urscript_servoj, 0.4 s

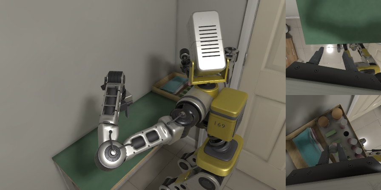R joints 83 87 -82 118 -103 106 -40, 317 -452 155, -12 -32 -94, -94 35 0, 25. L joints 103 74 -67 127 113 -112 38, 308 288 303, 8 -3 -100, -33 -94 0, 61. Torso joints 355. Base. Camera -216 758 886, 52 -64 -56, -80 -60 -6
servoj([1.4469, 1.5190, -1.4345, 2.0676, -1.7926, 1.8579, -0.6947]) # right
rq_move(197) # right
servoj([1.7944, 1.2957, -1.1620, 2.2097, 1.9674, -1.9536, 0.6686]) # left
rq_move(113) # left
set_torso([0.355])
set_base([0.000, 0.000, 0.0000])

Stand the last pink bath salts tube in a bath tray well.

servoj([1.4427, 1.6791, -1.4494, 2.1546, -1.7458, 1.8630, -0.5566]) # right
rq_move(211) # right
servoj([1.8021, 1.2901, -1.1580, 2.2024, 1.9746, -1.9629, 0.6710]) # left
set_torso([0.351])
